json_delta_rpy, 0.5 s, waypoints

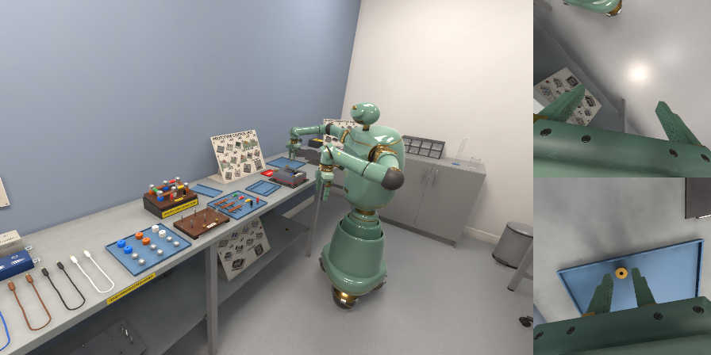R 427 -548 39, 1 0 -100, -77 64 -1, 30. L 433 331 123, 1 0 -100, -1 100 0, 110. Base. Camera 817 1422 627, -9 -93 -37, -100 7 7

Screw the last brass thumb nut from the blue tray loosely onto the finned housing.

{"right": {"position": {"x": 0.9, "y": 0.1, "z": -16.9}, "rotation": {"roll": 0.0, "pitch": 0.0, "yaw": -0.1}}, "left": {"position": {"x": 0.2, "y": 0.1, "z": -0.2}}, "base": {"forward": -0.1, "left": -0.1, "turn_left": 0.0}}
